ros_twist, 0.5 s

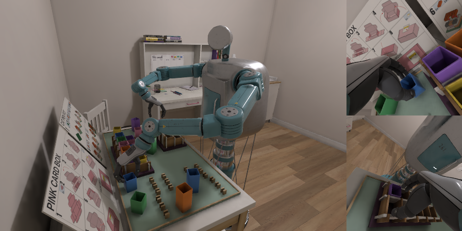R 434 -166 121, 0 0 -100, -96 27 0, 62, tips 15 8 125, 24 85 126, 7 85 126. L 647 327 70, 0 0 -100, -96 -27 0, 41, tips 15 -16 124, 24 -72 126, 7 -73 125. Base. Camera 651 943 564, -27 -89 -37, -96 28 2

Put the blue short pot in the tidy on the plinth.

right_twist: {linear: {x: 0.100, y: 0.006, z: 0.006}, angular: {x: 0.01, y: 0.00, z: -1.14}}
right_gripper: {position: 0.063}
right_thumb: {thumb_x: 0.000, thumb_y: 0.000, thumb_z: 0.000}
right_index: {index_x: 0.000, index_y: 0.000, index_z: 0.000}
right_middle: {middle_x: 0.000, middle_y: 0.000, middle_z: 0.000}
left_twist: {linear: {x: -0.012, y: -0.015, z: 0.130}, angular: {x: 0.00, y: 0.00, z: 0.00}}
left_gripper: {position: 0.025}
left_thumb: {thumb_x: 0.000, thumb_y: -0.010, thumb_z: 0.000}
left_index: {index_x: 0.001, index_y: 0.005, index_z: -0.001}
left_middle: {middle_x: 0.000, middle_y: 0.005, middle_z: -0.002}
cmd_vel: {linear: {x: 0.000, y: 0.000}, angular: {z: 0.000}}
